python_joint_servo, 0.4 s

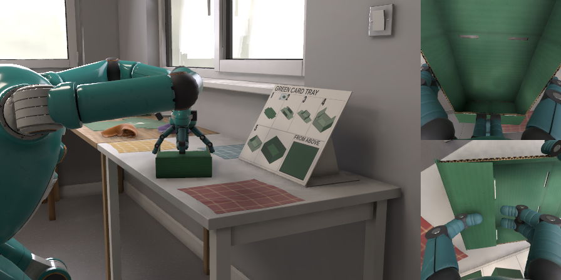R joints 126 41 -74 90 96 -86 5, 531 31 71, 3 12 -99, 32 94 12, 28, tips 0 -22 128, 12 23 131, -12 23 130. L joints 130 62 -91 91 -70 77 36, 563 125 46, -6 -13 -99, 95 -32 -1, 126, tips 0 97 130, 12 -94 133, -12 -93 134. Torso joints 274. Base. Camera 65 -1405 365, 36 92 -17, 93 -36 -1
right.servo_j([2.196, 0.718, -1.293, 1.565, 1.672, -1.503, 0.092])
right.gripper.move(0.028)
right.move_thumb(0.000, -0.022, 0.128)
right.move_index(0.012, 0.023, 0.131)
right.move_middle(-0.012, 0.023, 0.130)
left.servo_j([2.262, 1.078, -1.596, 1.590, -1.224, 1.347, 0.620])
left.gripper.move(0.126)
left.move_thumb(0.000, 0.097, 0.130)
left.move_index(0.012, -0.094, 0.133)
left.move_middle(-0.012, -0.093, 0.134)
torso.move(0.274)
base.move(0.000, 0.000, 0.000)

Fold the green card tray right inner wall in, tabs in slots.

right.servo_j([2.191, 0.720, -1.295, 1.569, 1.668, -1.499, 0.094])
right.gripper.move(0.033)
right.move_thumb(0.000, -0.028, 0.132)
right.move_index(0.012, 0.023, 0.130)
left.servo_j([2.261, 1.079, -1.596, 1.591, -1.226, 1.344, 0.620])
left.move_thumb(0.000, 0.095, 0.132)
left.move_index(0.012, -0.095, 0.133)
left.move_middle(-0.012, -0.091, 0.135)
